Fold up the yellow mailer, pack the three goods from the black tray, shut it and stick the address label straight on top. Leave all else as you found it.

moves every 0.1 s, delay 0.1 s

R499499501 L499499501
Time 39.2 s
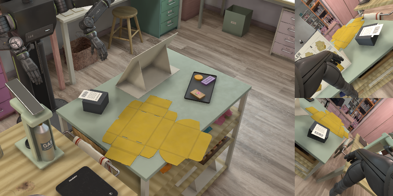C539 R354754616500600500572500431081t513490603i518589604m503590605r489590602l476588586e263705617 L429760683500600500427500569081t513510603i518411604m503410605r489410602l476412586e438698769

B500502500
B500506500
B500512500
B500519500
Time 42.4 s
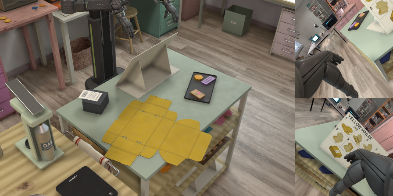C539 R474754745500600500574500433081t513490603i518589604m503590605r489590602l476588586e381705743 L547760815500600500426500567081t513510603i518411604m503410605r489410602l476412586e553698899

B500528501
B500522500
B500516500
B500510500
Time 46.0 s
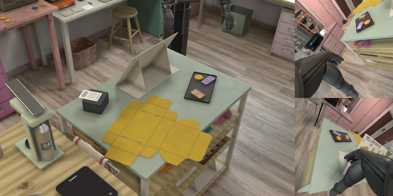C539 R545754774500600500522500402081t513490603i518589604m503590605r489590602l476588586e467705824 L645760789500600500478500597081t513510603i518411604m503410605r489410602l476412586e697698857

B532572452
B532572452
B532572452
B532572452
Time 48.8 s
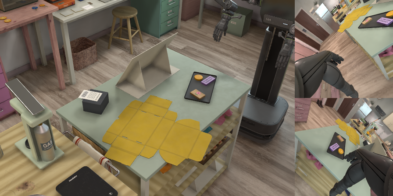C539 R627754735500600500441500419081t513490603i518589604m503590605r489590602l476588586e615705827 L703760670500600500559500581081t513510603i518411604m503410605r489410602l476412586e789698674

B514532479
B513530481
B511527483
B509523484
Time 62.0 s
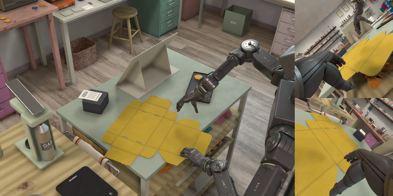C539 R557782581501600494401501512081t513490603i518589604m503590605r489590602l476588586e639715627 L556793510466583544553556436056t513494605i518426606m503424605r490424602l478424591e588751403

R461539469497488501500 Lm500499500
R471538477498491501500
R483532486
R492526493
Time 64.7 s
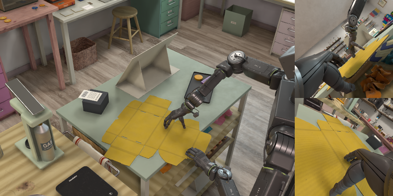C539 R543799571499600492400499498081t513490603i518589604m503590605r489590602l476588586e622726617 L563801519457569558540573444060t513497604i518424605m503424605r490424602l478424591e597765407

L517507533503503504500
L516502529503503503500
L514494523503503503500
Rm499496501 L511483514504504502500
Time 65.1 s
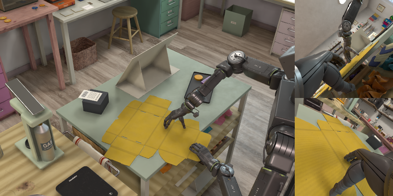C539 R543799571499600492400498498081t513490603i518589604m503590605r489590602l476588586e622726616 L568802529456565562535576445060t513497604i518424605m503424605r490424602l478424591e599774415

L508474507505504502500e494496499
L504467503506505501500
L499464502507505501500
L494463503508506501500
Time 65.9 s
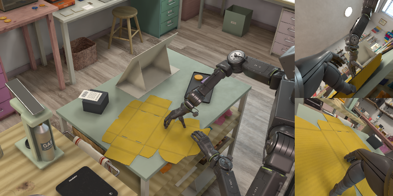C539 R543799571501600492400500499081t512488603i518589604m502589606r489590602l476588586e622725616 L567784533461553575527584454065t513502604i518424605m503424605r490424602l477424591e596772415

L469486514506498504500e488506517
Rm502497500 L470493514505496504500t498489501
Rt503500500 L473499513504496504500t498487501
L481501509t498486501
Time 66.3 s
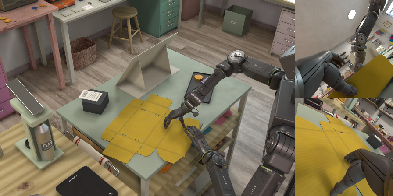C539 R543799571500600492400500499081t511490603i518589604m502591605r489590602l476588586e622726616 L559780537458548577525588459067t513504604i518424605m503424605r490424602l477424591e593773419

Rt503500500m503496501 L490501505t499486501
Rt503499500m503495501 L498500501t498486500
Rt502498500m503494502 L505500496500500500500t498488500
Rt502497499m502493501 L516502487500501498500
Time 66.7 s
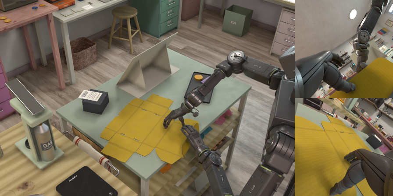C539 R543799571500600492400499499081t513492604i518589604m503592605r489590602l476588586e622726616 L556780538456546577524589461058t513495605i518424605m503424605r490424602l477424591e592775422

Rt501496499 L526506479499502496500t498494500
L530512476499503495500t497497500
Rt500496499m501493502 L528517478499503495500t497499500
Rt499497499m500493502 L519515485t498502500
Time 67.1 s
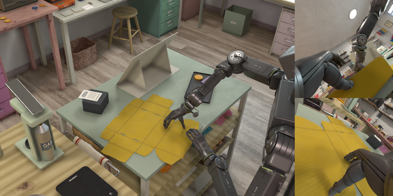C539 R543800571499600492400499499081t515490604i518589604m505591604r489590602l476588586e622726616 L563782532460548578527588460053t512489605i518424605m503424605r490424602l477424591e595773416

L511510491t499503500
Rt498500500 Lt501506500
Rt499501500m499492502 Lt501506500
hold
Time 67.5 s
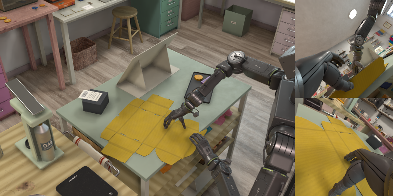C539 R543800571499600492400499499081t513488603i518589604m505590605r489590602l476588586e622726616 L566785529462549578528587459056t511493605i518424605m503424605r490424602l477424591e598772412

Rt500501500 Lt501503500
Rm499492502 L502500499
R503503500m499492502 L508500494
R503502500 L516500489
Rm498492502 L527502485497499500500
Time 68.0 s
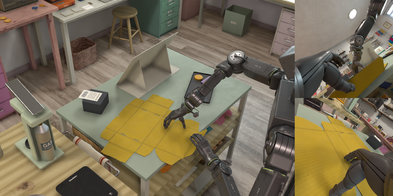C539 R543799571499600492400499498081t513489603i518589604m504590605r489590602l476588586e622726616 L567785529462549578528587459060t512497605i518424605m503424605r490424602l477424591e599771412

L536505484495498501500e514492484
R504503500499499498500m499493502 L545508483493497501500e518493484
R507503500499498498500 L550510483492496501500e521494485
R511503499500496499500 L544509485492496501500
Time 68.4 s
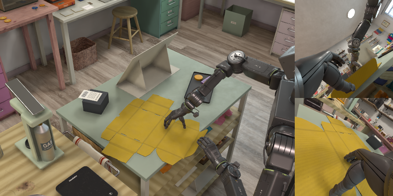C539 R543799570499600492400499498081t513489603i518589604m503589605r489590602l476588586e622726617 L576787524460552575529585456060t513497605i518424605m503424605r490424602l477424591e603769407

R514503497500494499500 L534506489
R515503496500493498500m500494501 L520504493
R515503497500493498500 L510502497498500500500
R511503498m501495501
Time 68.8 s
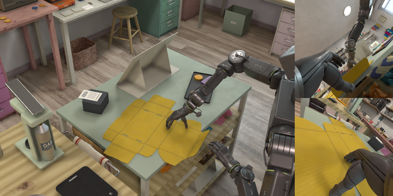C539 R546799570499600492400498493081t513489603i518589604m502588606r489590602l476588586e624726618 L588789519457557570530582452060t513497605i518424605m503424605r490424602l477424591e608768404

hold
hold
Rm501496501
hold
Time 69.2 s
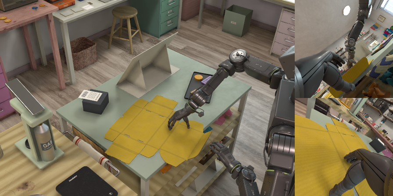C539 R548799569499600492401498489081t513489603i518589604m503588606r489590602l476588586e625725619 L589789519457557570530582451060t513497605i518424605m503424605r490424602l477424591e609768403

hold
Rm502496501
hold
Rm502497501
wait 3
Rm500498500
Rt499507502i500498501m500497500r500498500l500499501 L500500499
R506503498t499511502i500493501m500493500r500492500l500495503 L495500490500505500500
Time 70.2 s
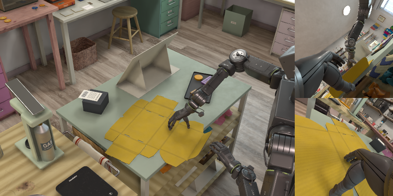C539 R548799569500600492401499489081t513489603i518589604m504588605r489590602l476588586e625725619 L588789519457557570530582451060t513497605i518424605m503424605r490424602l477424591e608768403

R510502496i500488501m500487500r500488500l500491504 L489500480500510500500
R510502495i500489500r500489500l501491504 L489500478500510500500
R508501496t500504500i500496500m500494501r500495500l500498501 L492500484500508500500
R505494498t500503500i500498500m500494501r500497500l500498501
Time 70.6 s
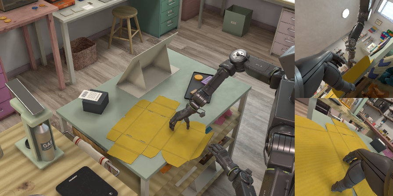C539 R550799568500600492401499489068t512499605i518578605m504581604r490579602l477580590e626726619 L586789515462557573526582449060t513497605i518424605m503424605r490424602l477424591e605761400

R503485502i500498500m500498501 L499500497
R497482516499501499500t501516500i500490500m500493500e504484504
R489484532t502528497i500484499m500492499e507482506 L501501500
R483491549498502500500t500498500i500502500m500499500e507484506 L501512504500499503500
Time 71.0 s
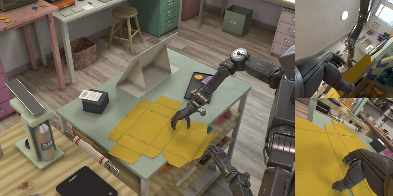C539 R550797569501600492401500489058t513504605i518574605m504577605r490576602l477578591e627724620 L585789513465557574524582448060t513497605i518424605m503424605r490424602l477424591e603757398

R479496560498503500500e506490505 L501525510500498505500
R476499567498504500500t499483500 L500538515499497507500
R475499569498504500500 L500544517499497508500
R474500570498504500500 L496544519499497507500
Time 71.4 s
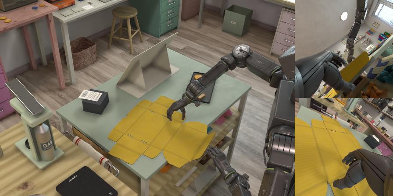C539 R545795585501599489400500491057t513505605i518574606m504575605r490576602l477578591e629720622 L585795515462556574522583449060t513497605i518424605m503424605r490424602l477424591e605763401

R475500569498504501500 L492540521
R478505560498504501500 L486538525
R483511549 L482537527
R490514531 L479532527
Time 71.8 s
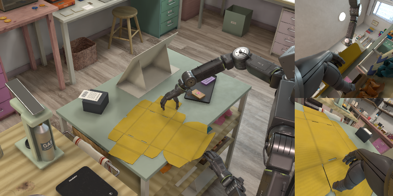C539 R537795606501599487400500496060t513503604i518575605m504576605r490576602l477578591e629724621 L583809521456554572518584449060t513497605i518424605m503424605r490424602l477424591e606773410

R495515516 L478525526
R499512506 L477518525
R500509501 L477514524
R501507500 L483510518
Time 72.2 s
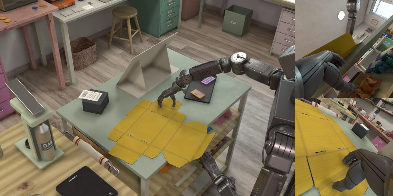C539 R534799614500599486400500497060t513503604i518575605m504575605r490576602l477578591e627730620 L576818530456553572518584449060t513497605i518424605m503424605r490424602l477424591e603780420

Rm499500501 L489506512
L494503506
Rm498501502
hold
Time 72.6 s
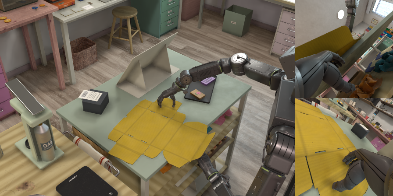C539 R534799615499599486400498497060t513502604i518575605m505575604r490576602l477578591e627731619 L571820535456554572518584449060t513497605i518424605m503424605r490424602l477424591e601782425

Rm498502502
Rt500502501m497502502
Rm497503502
L501498500
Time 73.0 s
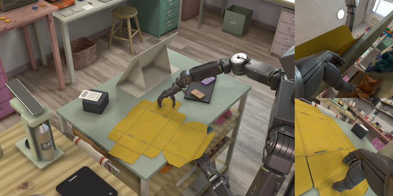C539 R534799614499599487400498497060t512502604i518575605m504574605r490576602l477578591e627731619 L571820535456554572518584448060t513497605i518424605m503424605r490424602l477424591e601782425

L503487500499500501500
L505473500498500502500
Rm498503502 L504461501497499503500
L501454503497499504500
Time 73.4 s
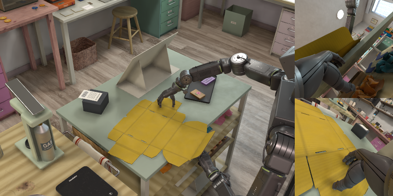C539 R534799615499599487400498497060t512503605i518575605m503575605r490576602l477578591e627731619 L572816535456554571517583447060t513497605i518424605m503424605r490424602l477424591e601782424

Rm498504502 L495449506496498504500
L489445508496498505500
Rt501501499 L482442511496497505500r500499500e494499503
L478442513496497506500e471491507
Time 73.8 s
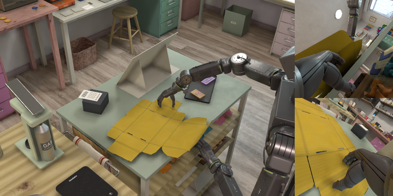C539 R534799615498599487400498497059t512504605i518575605m503576605r490576602l477578591e627731619 L570801536452555568515582444060t513497605i518424605m503424605r490425602l477424591e606782421

L473445517496497506500e453483511
Rt500499500m499503501 L469449519495497505500
L463455522495497502500
L459460525494496497500
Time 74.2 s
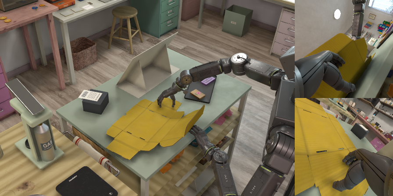C539 R534799615498599487400498497059t513504604i518575605m503576605r490576602l477578591e627731619 L561783541446555564512580442060t513497605i518424605m503424605r490425602l477424591e595778424

L455467529495496491500
Rm500502502 L451474532495495486500r499498499l499498499
Rt499498500 L448483533495494483500
Rm501499502 L447490534495494481500e459471542
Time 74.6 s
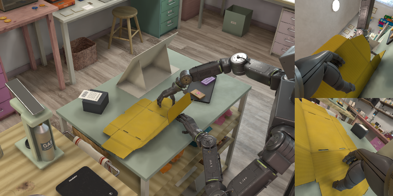C539 R533799615498599487400498497061t513504604i518575605m502580605r490576602l477578591e627731619 L547774550448563558522575438060t513497605i518424605m503424605r489425602l477424591e579771433

L449500533494493480500e464472542
Rm501494501 L453508531493493480500r500498500e470473542
Rm501493501 L458518527490492481500e476475542
Rm501491501 L464525524487491482500r501501501
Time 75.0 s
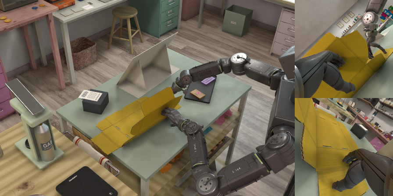C539 R533799615498599487400497498063t513503604i518575605m503582605r490576602l477578591e627731619 L532775560459576550541565436060t513497605i518424605m503425605r489423601l477425592e567762447

Rm501491501 L471532520485491483500
Rm501491501 L478534516484492484500
Rm501490501 L485532511485494486500
Rt498500500m501489501 L491528507487497488500
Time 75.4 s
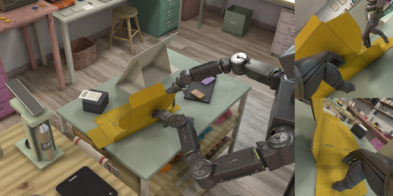C539 R533799615498599487400498498063t513502604i518575605m503580605r490576602l477578591e627731619 L523785566470589534557545432059t513497605i518424605m503426605r490424602l477425592e562756459

Rt498501500 L495521503490498491500
Rm501488501 L497514502493499494500m500497500
Rm501488500
Rm501487500
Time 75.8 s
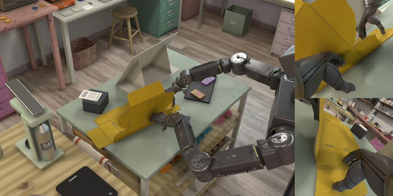C539 R533799615498599487400497498062t512502604i518575605m503578605r490576602l477578591e627730619 L521791567478595524563532429060t513497605i518424605m503424605r490424602l477425592e561754465

L500502500
Rt500502500m500489500
L500501500
hold
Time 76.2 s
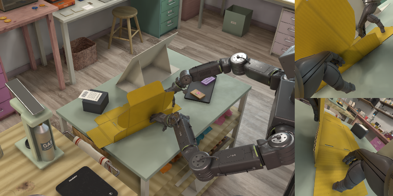C539 R533799615498599487400498497061t512502604i518575605m504576605r490576602l477578591e627731619 L521792567479595523563531429060t513497605i518424605m503424605r490424602l477425592e561754466

hold
Rm500491501
Rt500503501
hold
Rt501502500
Lm499500500
Rm500492501
hold
Rm499493501
Rt500499500
Rm499493500
hold
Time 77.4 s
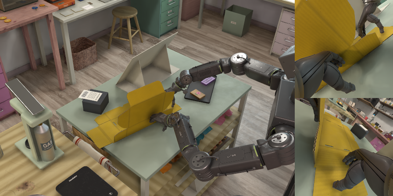C539 R533799615498599487400497497058t513504604i518575605m503574605r490576602l477578591e627731619 L521792567479595523563531429060t513497605i518424605m503425605r490424602l477425592e561754466

Rt500499500m499494500 Lm500499499
Rt500499500
L501499500500500500500t500499500i500503500m500501500r500502500l500502500
Rm500495501 L509497496504498505500t500494499i500509500m500507500r500507500l500507500
Rt500498500 L518494492509496511500t500489499i500511500m500511500r500511500l500509500
L527494489513494516500t500490500i500506500m500505500r500510500
